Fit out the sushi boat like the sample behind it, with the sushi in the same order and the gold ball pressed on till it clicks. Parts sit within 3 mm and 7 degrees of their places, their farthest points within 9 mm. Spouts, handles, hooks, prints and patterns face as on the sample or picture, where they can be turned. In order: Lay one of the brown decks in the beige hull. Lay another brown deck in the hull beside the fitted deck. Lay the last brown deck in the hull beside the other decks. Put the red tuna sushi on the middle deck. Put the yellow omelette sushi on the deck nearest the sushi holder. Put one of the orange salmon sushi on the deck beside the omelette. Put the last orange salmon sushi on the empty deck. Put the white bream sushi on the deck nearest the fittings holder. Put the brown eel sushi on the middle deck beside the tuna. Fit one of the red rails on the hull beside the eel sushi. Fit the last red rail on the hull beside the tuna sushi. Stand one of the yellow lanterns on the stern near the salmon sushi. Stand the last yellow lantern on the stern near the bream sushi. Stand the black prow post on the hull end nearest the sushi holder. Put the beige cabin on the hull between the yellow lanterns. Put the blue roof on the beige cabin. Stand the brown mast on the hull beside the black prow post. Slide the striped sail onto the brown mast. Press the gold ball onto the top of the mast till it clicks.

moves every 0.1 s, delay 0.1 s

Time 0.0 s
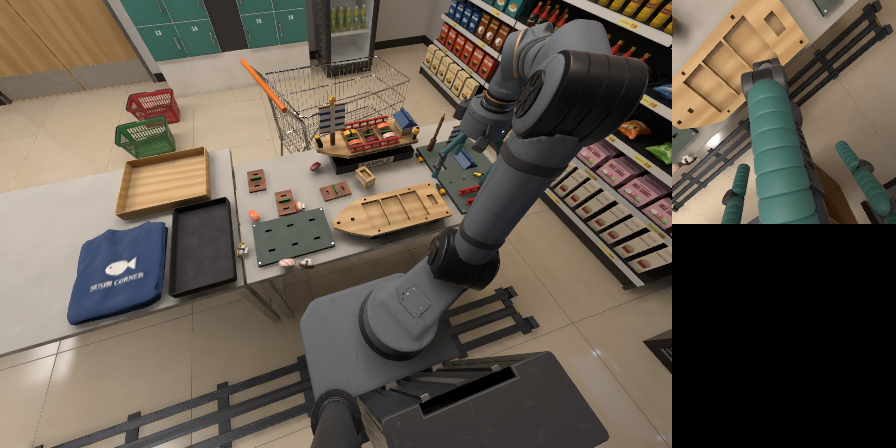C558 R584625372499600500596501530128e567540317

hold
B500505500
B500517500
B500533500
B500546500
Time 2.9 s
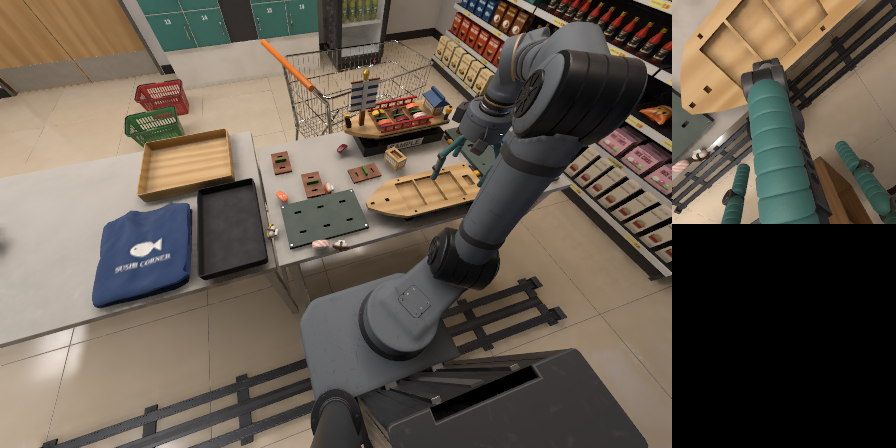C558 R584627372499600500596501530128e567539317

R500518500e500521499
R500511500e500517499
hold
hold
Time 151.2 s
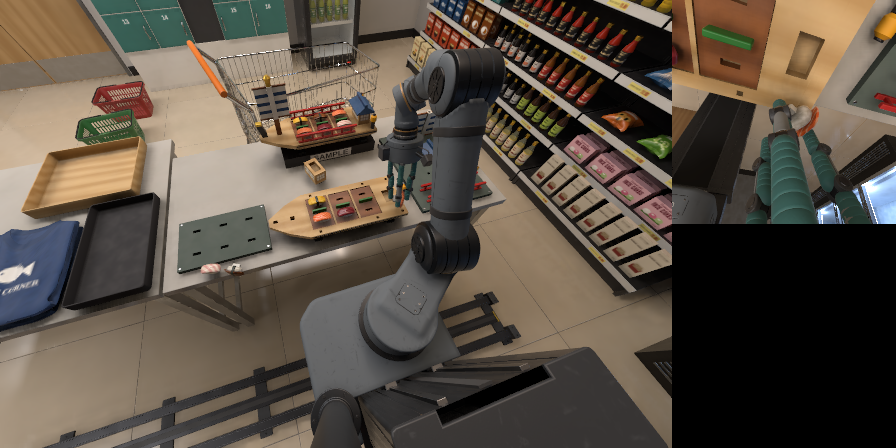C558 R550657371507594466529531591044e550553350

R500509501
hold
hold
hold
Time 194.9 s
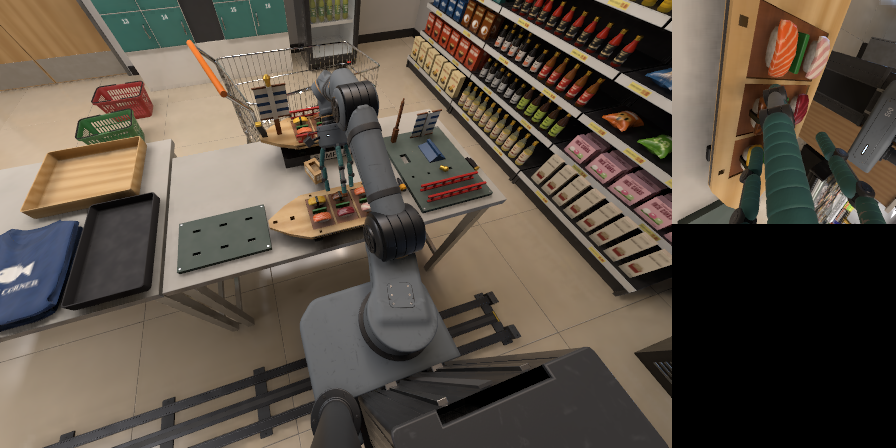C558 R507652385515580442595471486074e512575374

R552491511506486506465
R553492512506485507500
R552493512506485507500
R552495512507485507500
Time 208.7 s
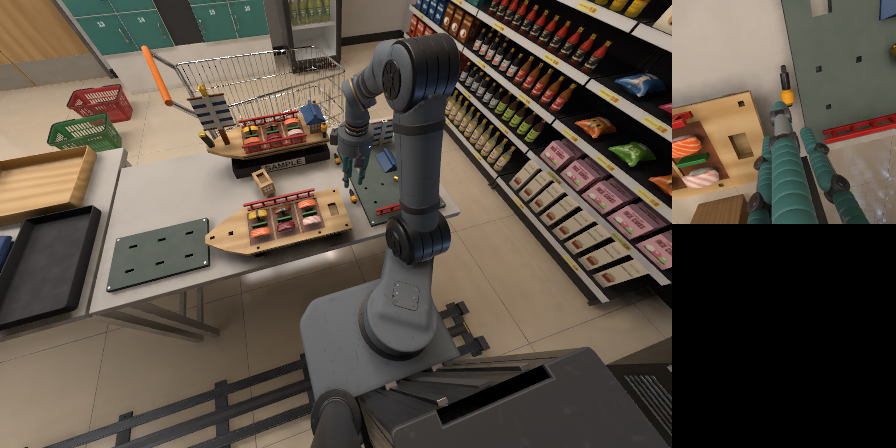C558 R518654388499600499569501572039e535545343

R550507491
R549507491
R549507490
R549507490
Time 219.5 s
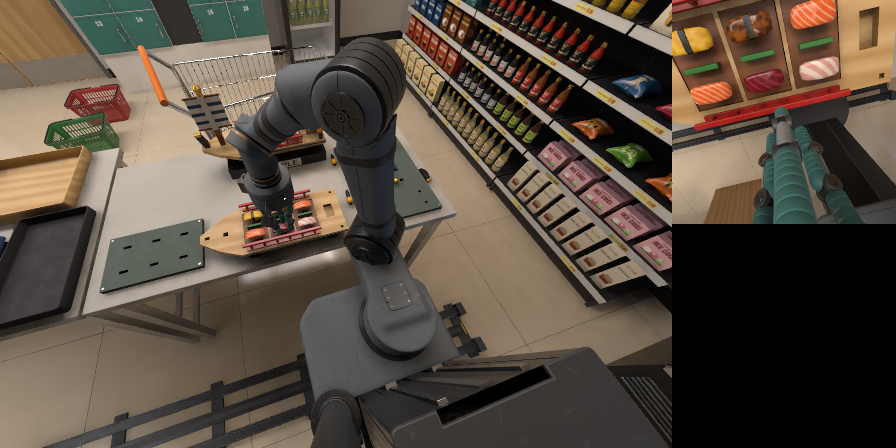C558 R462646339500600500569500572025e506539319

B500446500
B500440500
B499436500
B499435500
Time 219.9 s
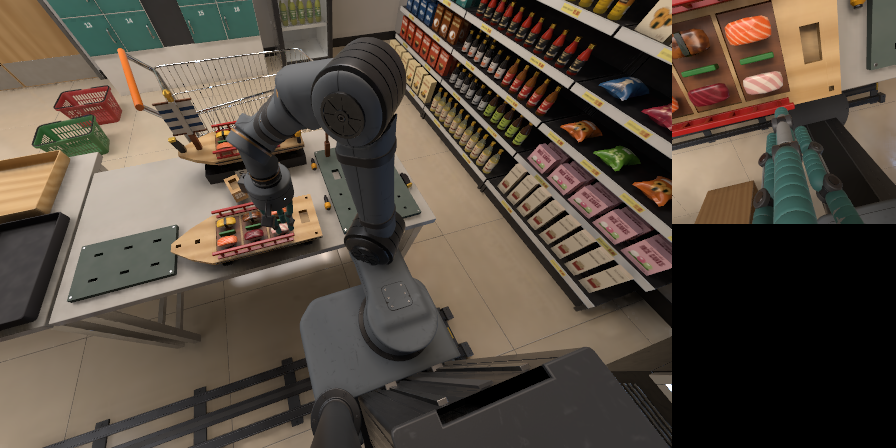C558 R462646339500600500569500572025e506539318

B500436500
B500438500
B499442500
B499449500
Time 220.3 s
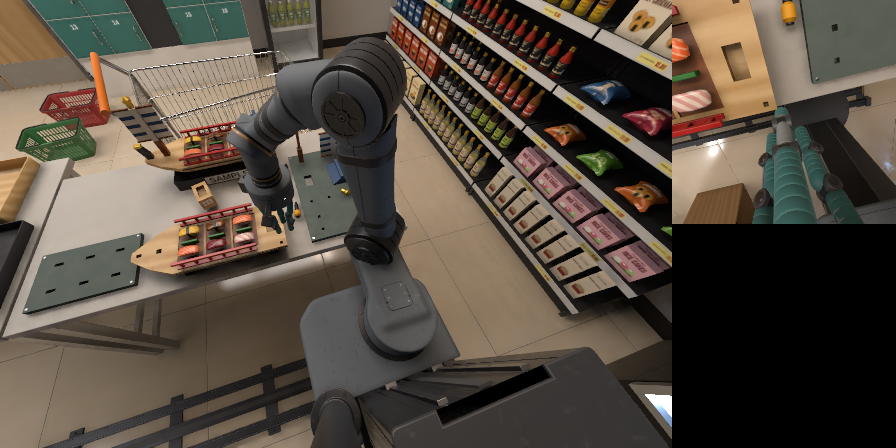C558 R462646339500600500569500572025e506539318

B500457500
B500467500
B500477500
B500488500
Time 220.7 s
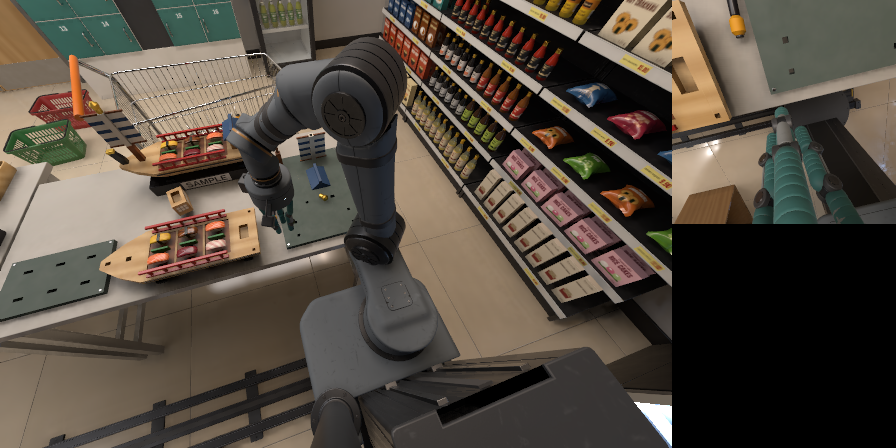C558 R462646339500600500569501572025e506539318

hold
hold
R499500500
hold
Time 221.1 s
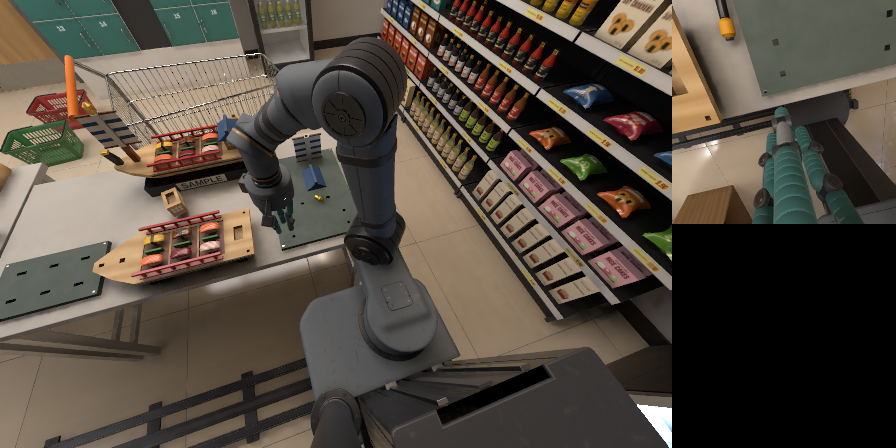C558 R462646339500600500569500572025e506539319

hold
hold
hold
R499501501501497499510
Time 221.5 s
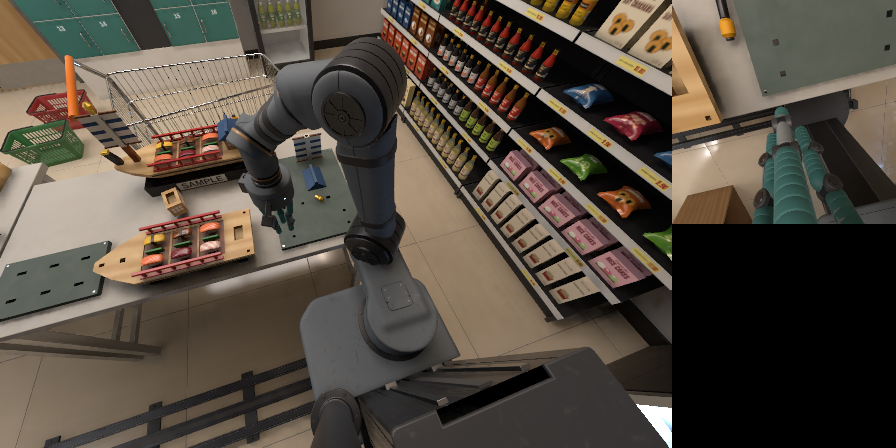C558 R462646339500600500569500572025e506539319

R497503503501494498500
R495505506502489497500
R494507508503485496500
R493507509504483496500
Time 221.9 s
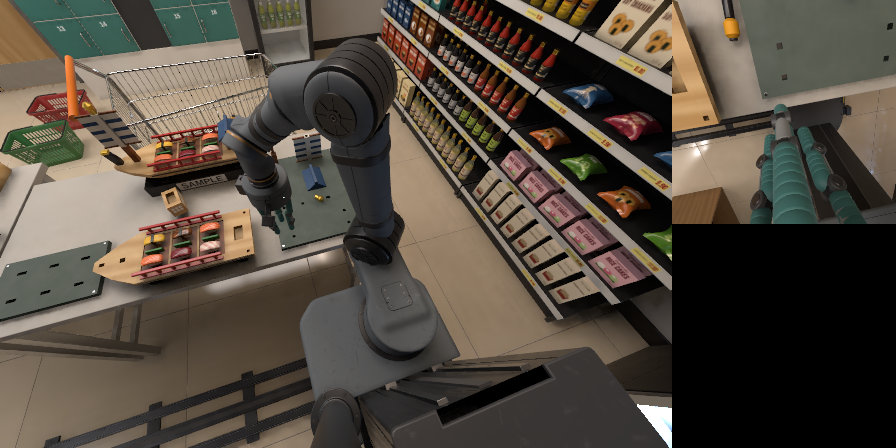C558 R461647341503600502560496580035e501540320

R492507509504483496500
R493508509504483495500
R492508509505482495500
R492507509505482496500
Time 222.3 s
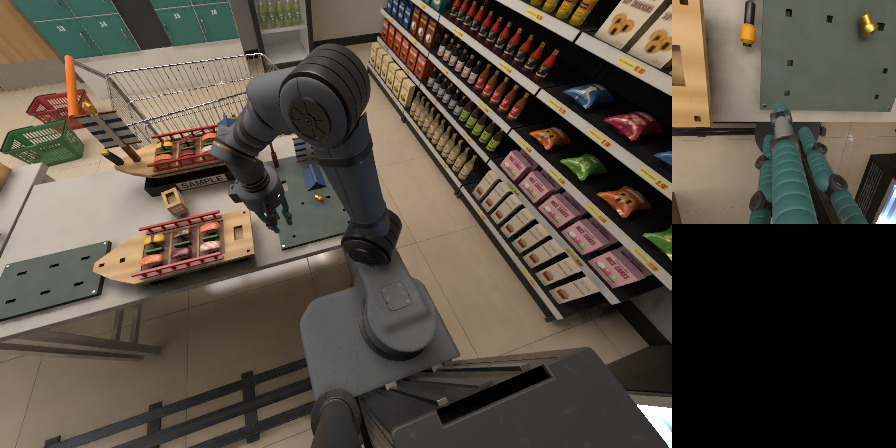C558 R457651346510599511532486594035e493542321

R492507509504483496500
R493507509504483496500
R492507509504483495500
R492508508504482495500
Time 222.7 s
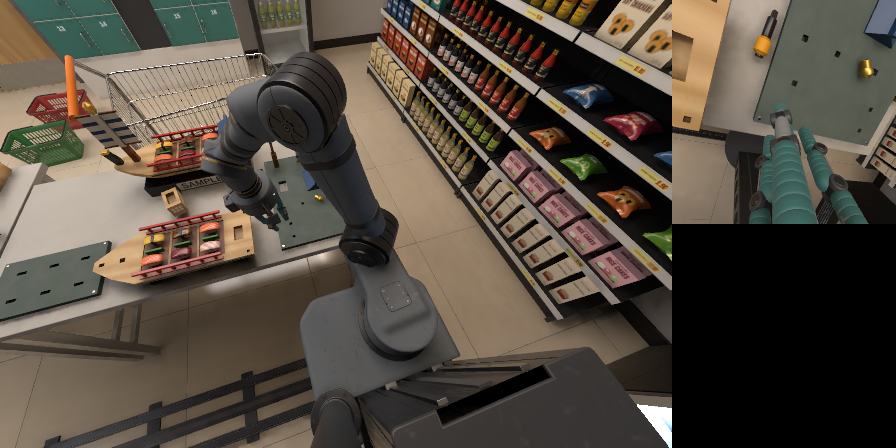C558 R454655350512597520505480598035e487544321

R492508509504482496500
R493507509504483496500
R493507509504483496500
R492507509504482495500
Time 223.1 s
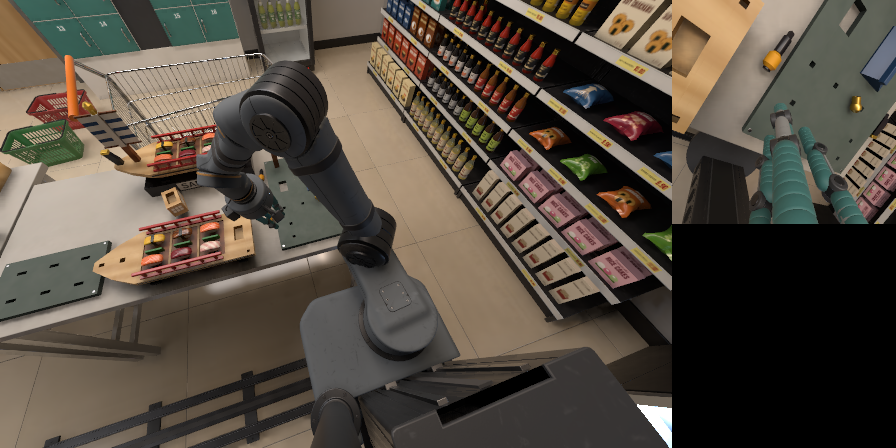C558 R451658353512595527481475595035e481547321

R492507509504482495500
R492507509504483496500
R493507509504483496500
R493507509504483496500
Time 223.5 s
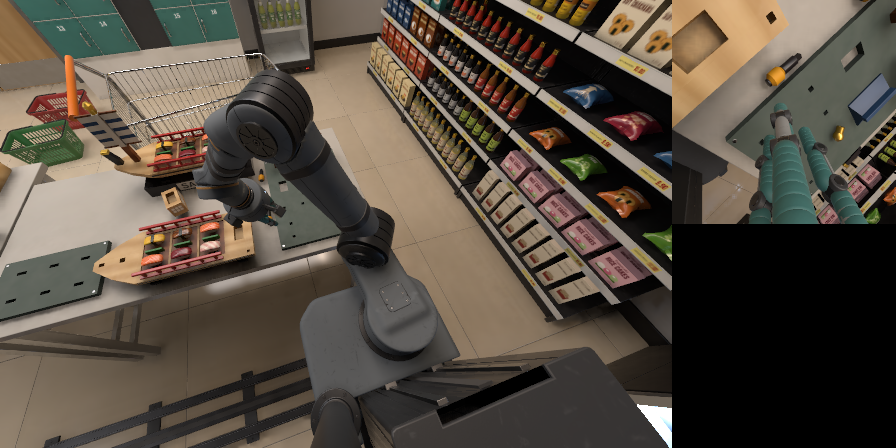C558 R447661358511593536454472585035e477549321

R492508509504482495500
R492508509505482495500
R491508509504483496500
R491509509504483496500
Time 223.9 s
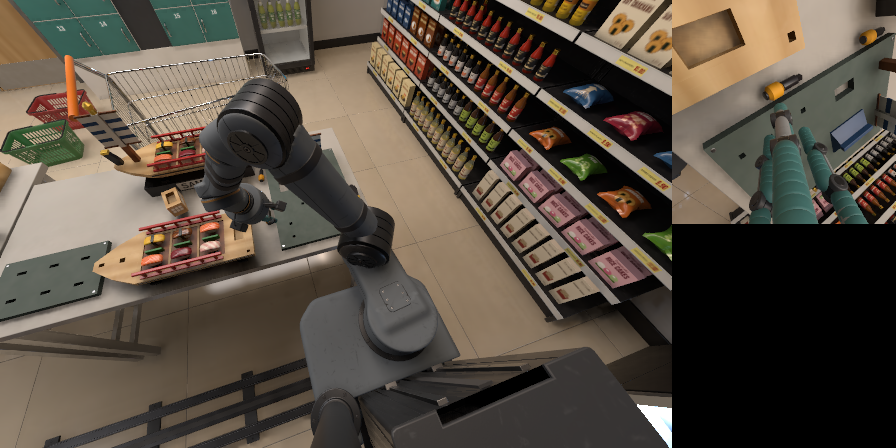C558 R444665362506589545429472565035e473552321

R491509509504483496500
R492509508504484496500
R492508507503485497500
R494506505502489498500
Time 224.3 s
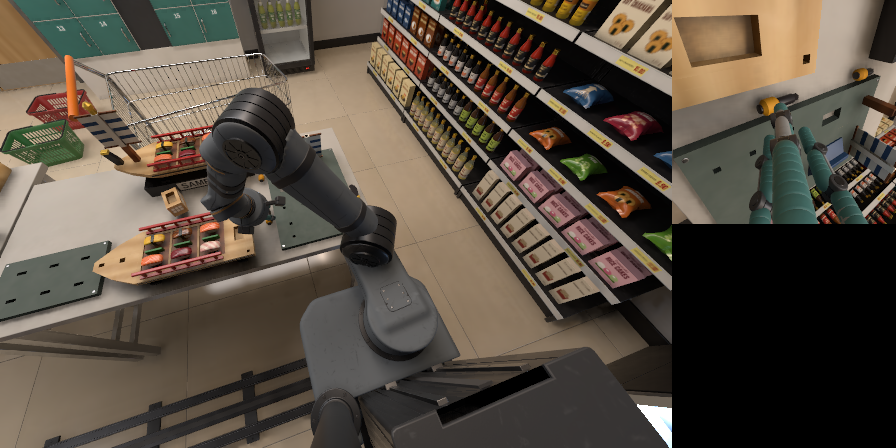C558 R440669366499586550414474543035e471555322

R497504503502494498500
R498502501501497499500
R499500500
hold
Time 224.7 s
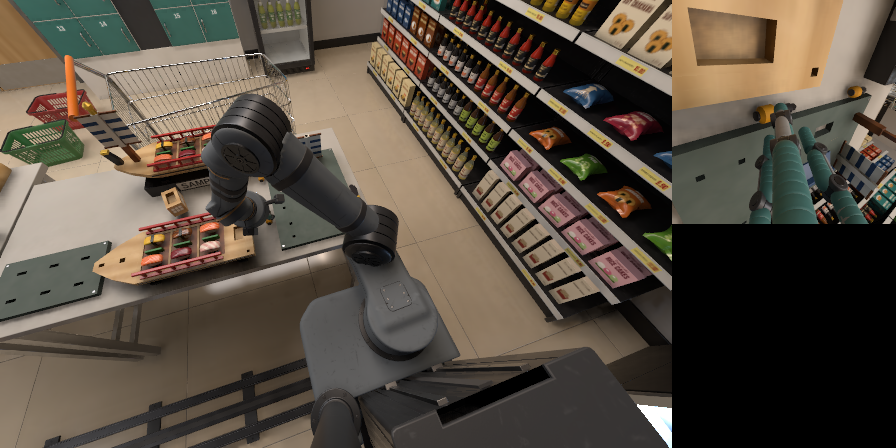C558 R439670367498586552411475538035e470556322

hold
R501507503500501500500
R501513506501502501500
R499512504
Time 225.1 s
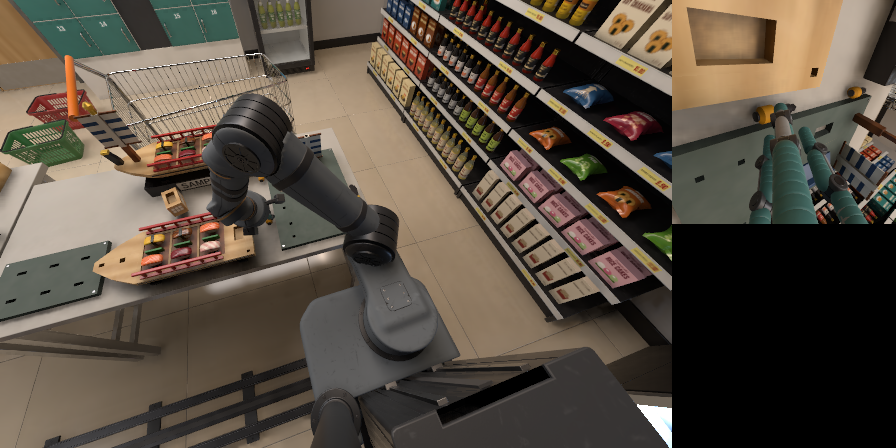C558 R439673368498585552412474539035e469559323

R497507501
R496504499
R496504499
R498505500
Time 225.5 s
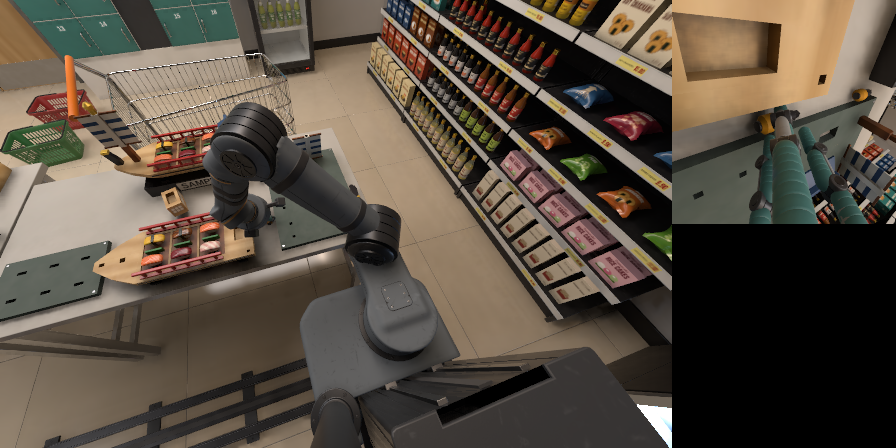C558 R438675368498585552412474539035e467561323

R499506500
R500507500
R500507500
R500504500
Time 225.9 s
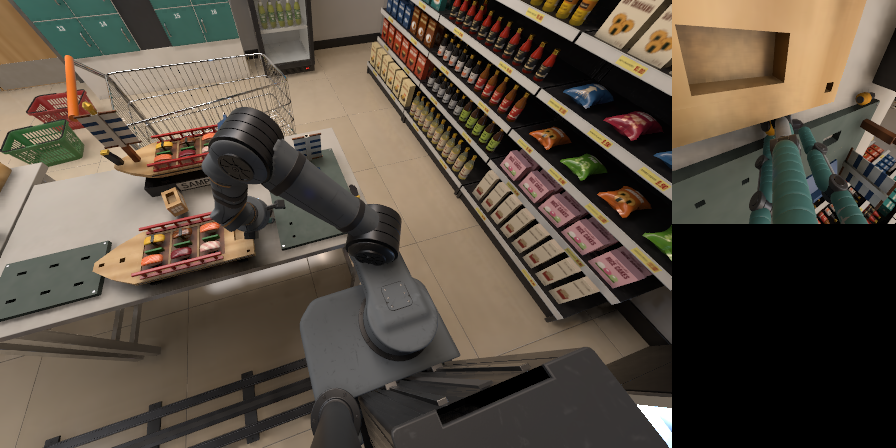C558 R437678368498585552412474539035e465563324

R500501500
hold
R500500500500500500465
hold
hold
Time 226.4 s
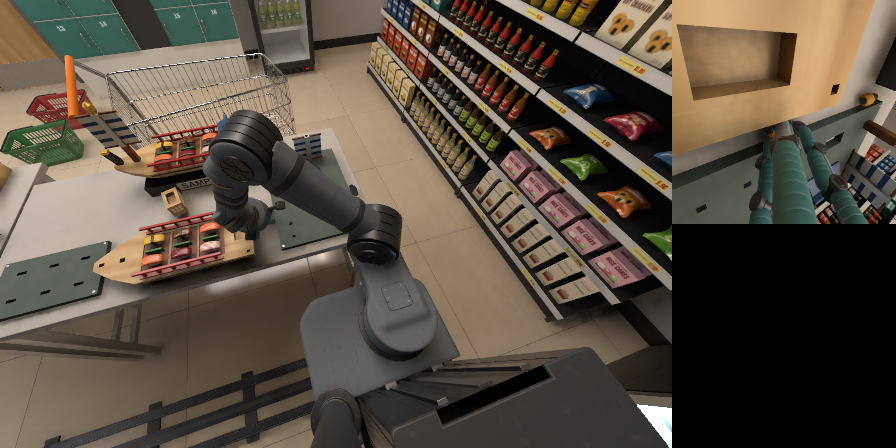C558 R437678368498585552412474539033e465563324

hold
hold
hold
hold
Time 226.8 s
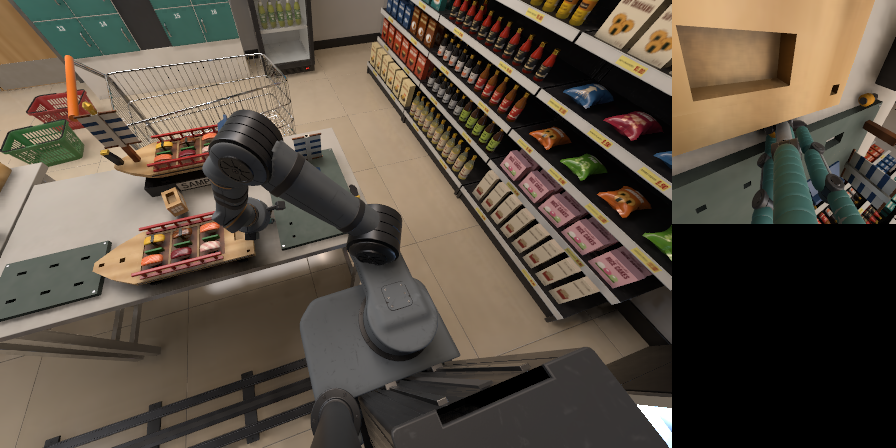C558 R437678368498585552412474539028e465563324

hold
R500499500
R500493500
R500487500
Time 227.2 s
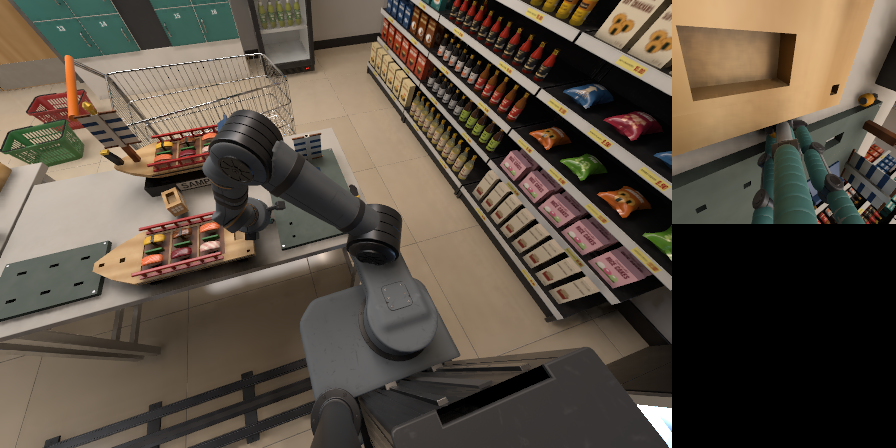C558 R437678368498585552412474539027e466562324

R500485500
R500487500
R501493500
hold
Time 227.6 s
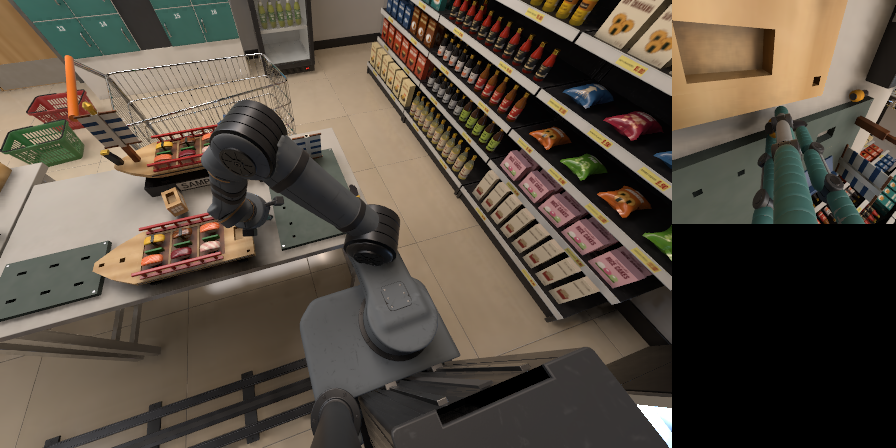C558 R437672368497585552412473539027e468559323

R500500500
hold
hold
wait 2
R499500501
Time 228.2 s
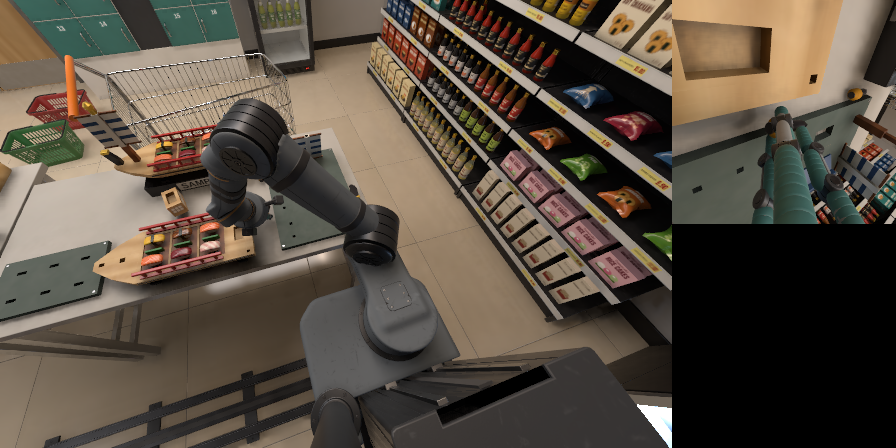C558 R437672368498585552412474539027e468559323

hold
hold
hold
R499491499497502502500
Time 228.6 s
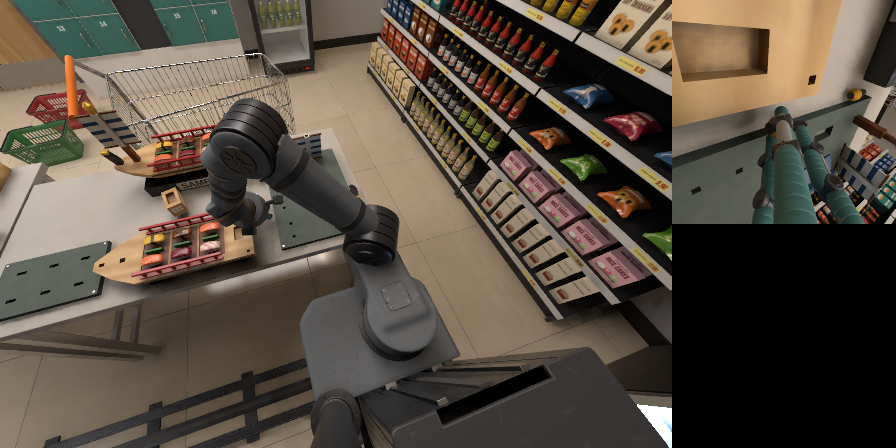C558 R437672368498585552412474540027e468559323

R498484500493505503500
R497485500490507505500
R496491501488509507500
R496493501487509508500
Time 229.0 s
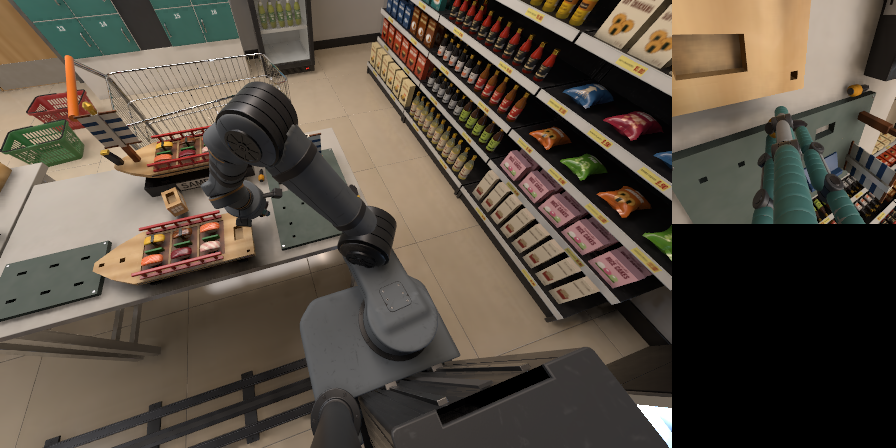C558 R436666368495592538420474554027e473553326

R495493501487509508500
R495493501487510508500
R496494500487510508500
R496493501487509508500
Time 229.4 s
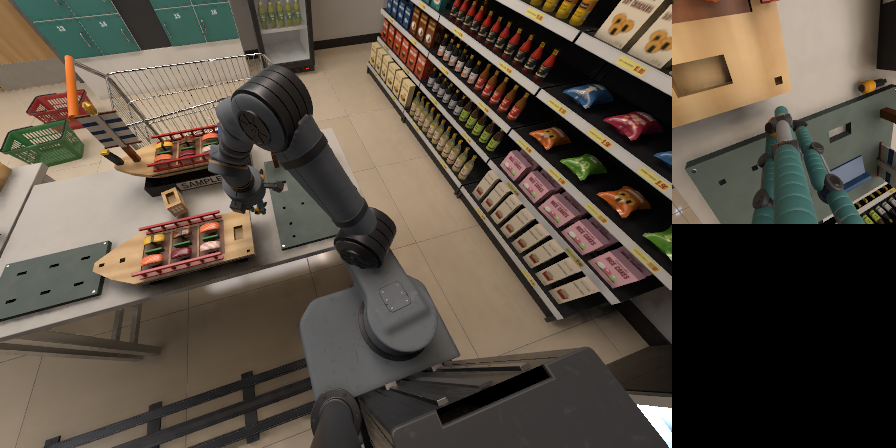C558 R434663368488597521432477570027e478551331

R496493501486509509500
R496493500486509509500
R496493500487510508500
R495493499486510508500
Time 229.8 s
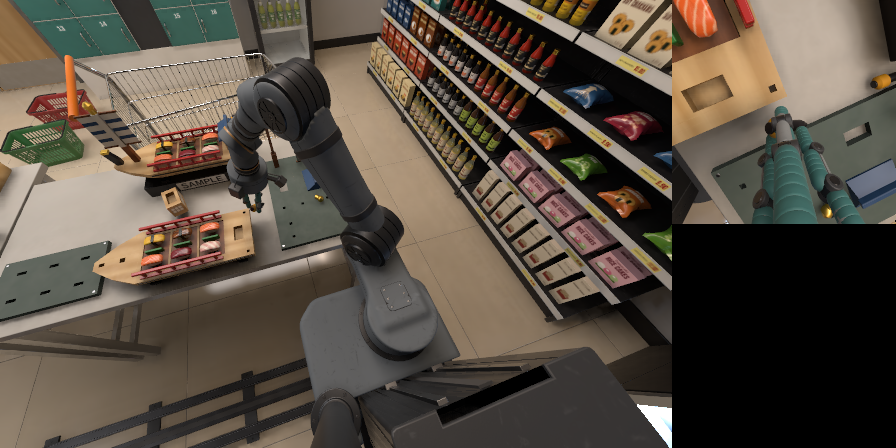C558 R432660368479598506444483581027e484551337

R495493499486509508500
R496493501487509509500
R496493501487510509500
R496493500486510508500
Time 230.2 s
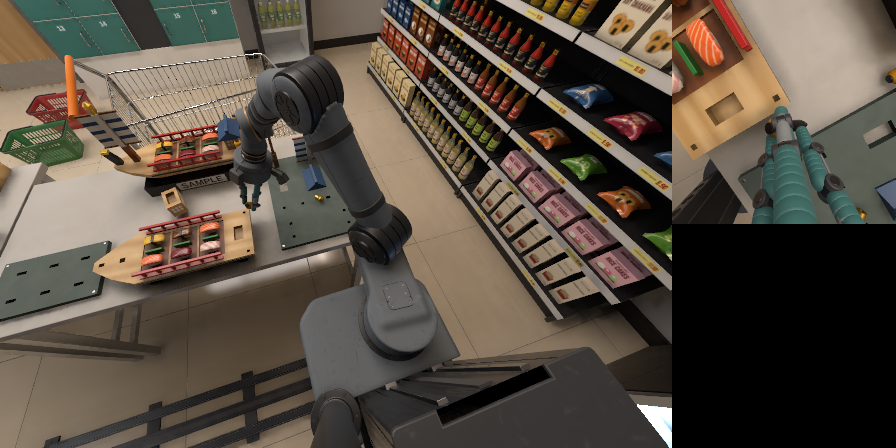C558 R429656369465593488460496592027e489554344

R495493500486509508500
R495493500487509508500
R496492501487510508500
R496493500487510509500
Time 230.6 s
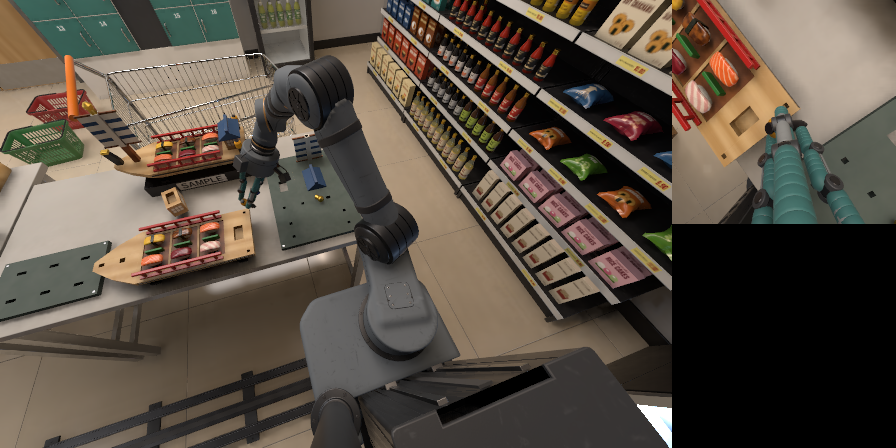C558 R427653369451584477474511596027e494556350

R496494501487509510500
R496497501488509510500
R495500501489510510500
R495503500491510511500
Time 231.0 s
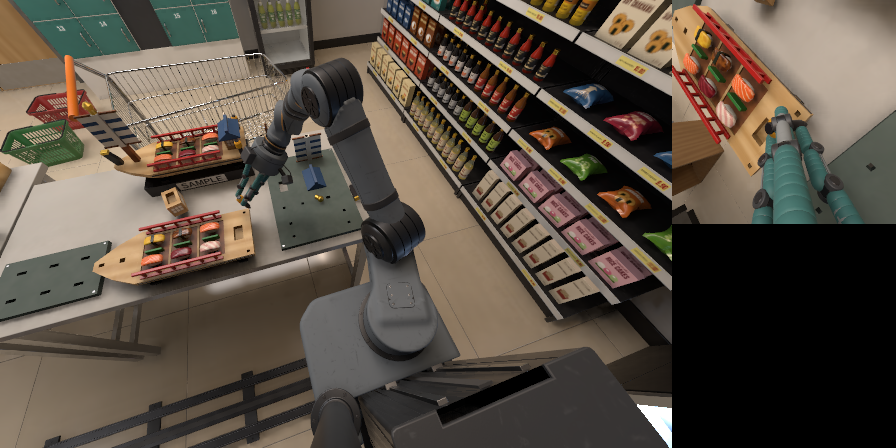C558 R425652369436571471485525596027e498560355

R496505500493509511500
R497504501495506508500
R498503501496504505500
hold
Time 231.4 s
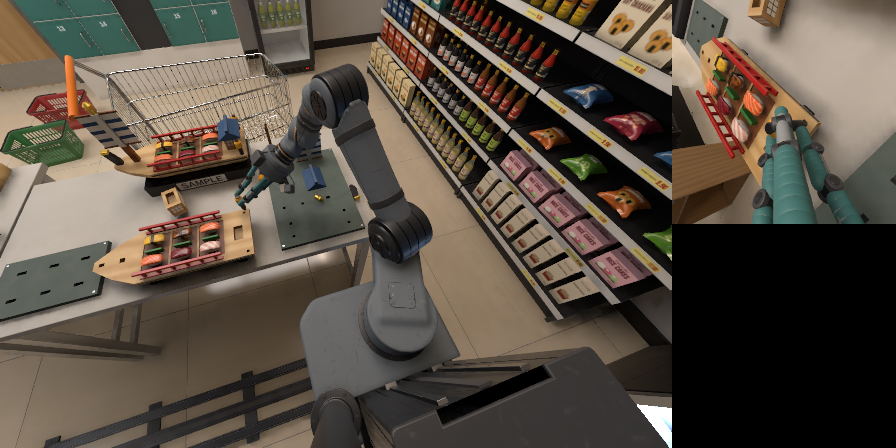C558 R424653369426562472490530595027e500564359

hold
hold
hold
R500501499
R499503498
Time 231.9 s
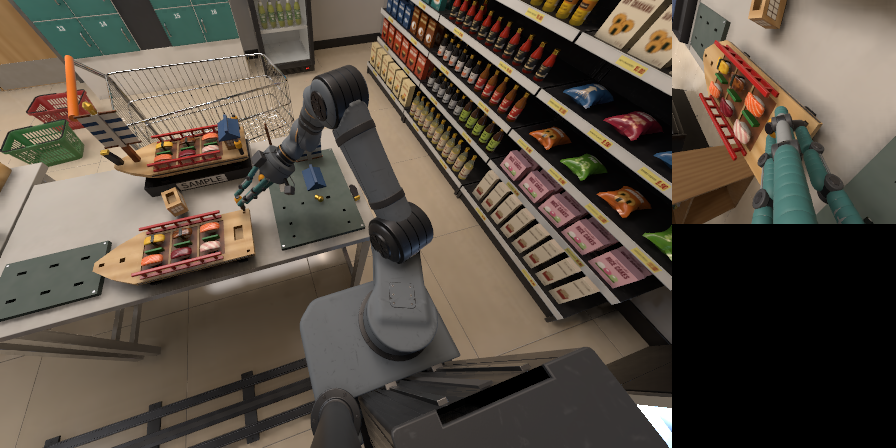C558 R424654369426561472490531595027e501564359

R499504498
R499504498
R499505499
R500505499
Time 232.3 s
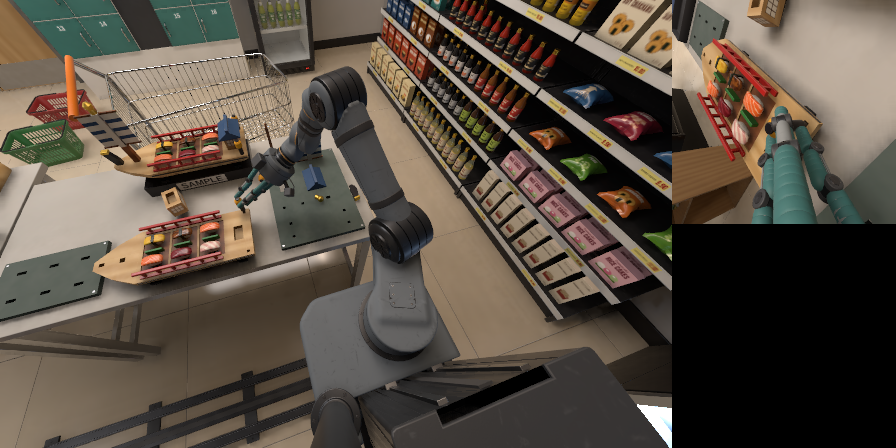C558 R423656369426561472490531595027e500565359

R500505500
R500506500
R500507500
R500507500
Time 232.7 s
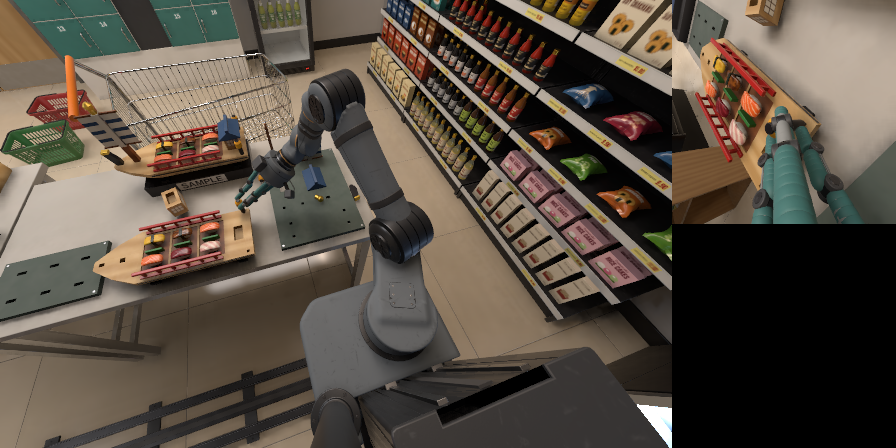C558 R423657369425561472490531595027e499566360

R500507500
R500508500
R500508500
R501508500
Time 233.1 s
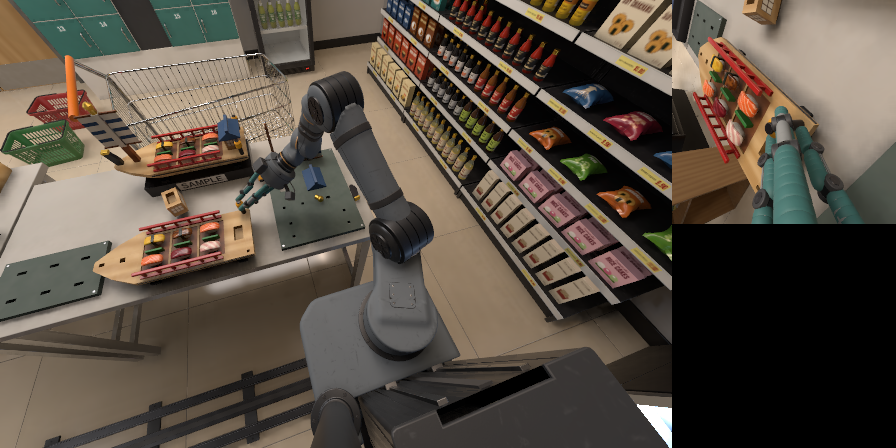C558 R423659369425560472490531594027e498568362

R501510500
R499501500500500499500
hold
R499501500
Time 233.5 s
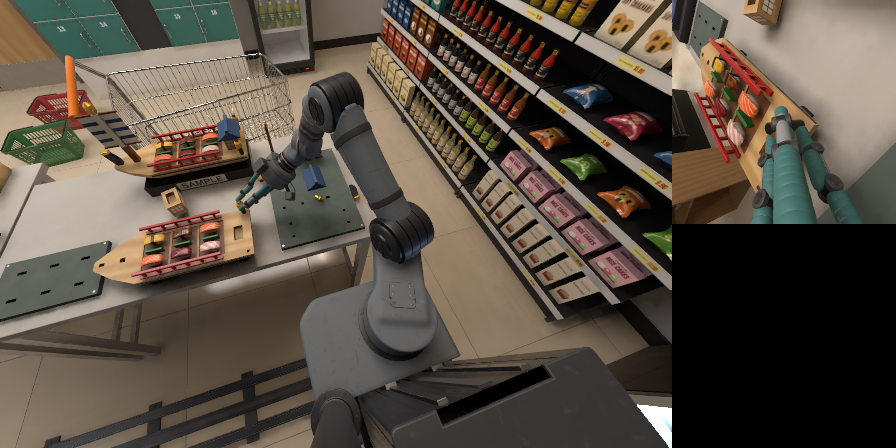C558 R423659368425560472490532594027e499567361

hold
hold
hold
R501501500501499499512
hold
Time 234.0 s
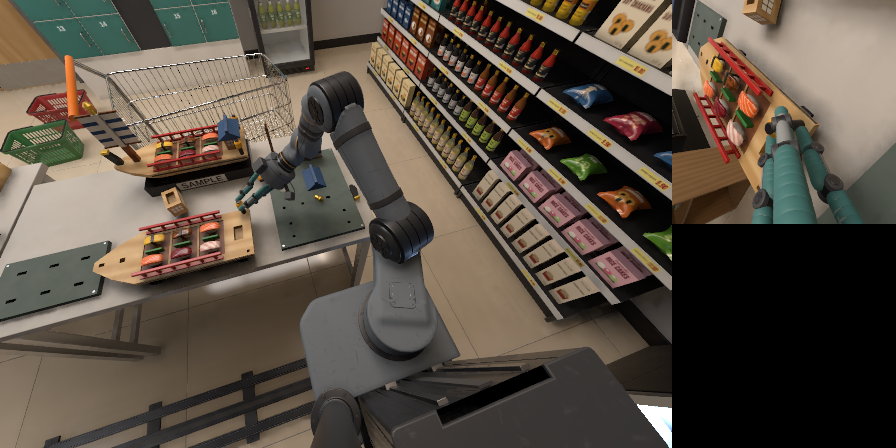C558 R423659369426561472489531595030e499567361

R500501500500500499500
hold
hold
hold
R504496502
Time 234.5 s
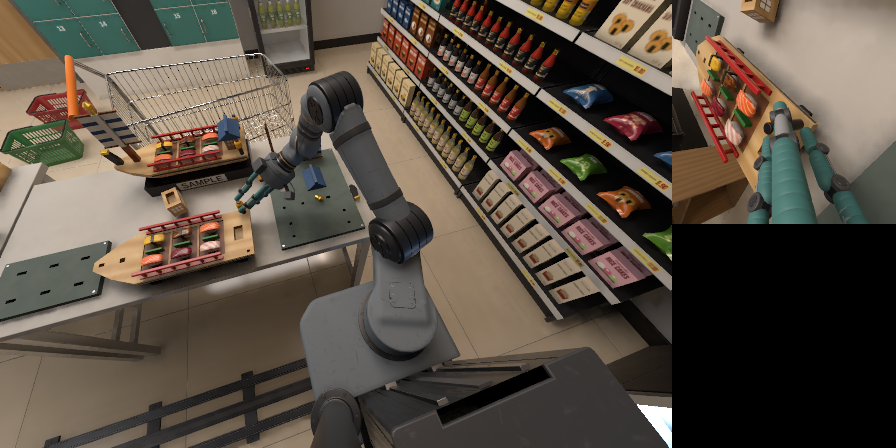C558 R423659369426561472490531594039e499567361

R512490505
R516486509502499499500
R512486512506496496500
R505489515509493493496
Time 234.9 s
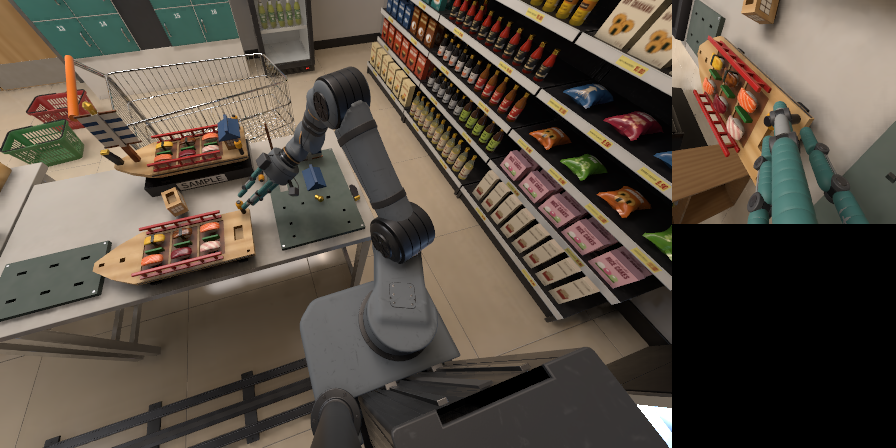C558 R428654371427563473489529595039e503563359

R499493517512491491500
R498497518513491490500
R498500518514491490500
R498503518514491490500
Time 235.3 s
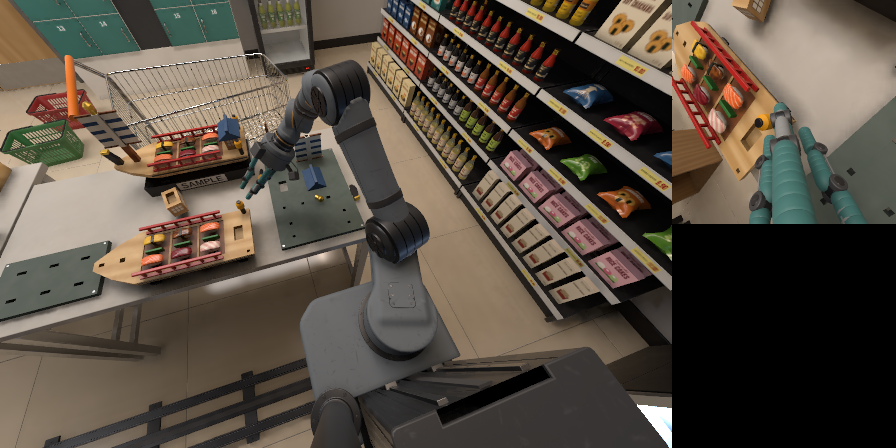C558 R428652379440577476479514597035e499561357

R497506519514491490500
R497508518514491490500
R498508518514491490500
R498507518514491490500
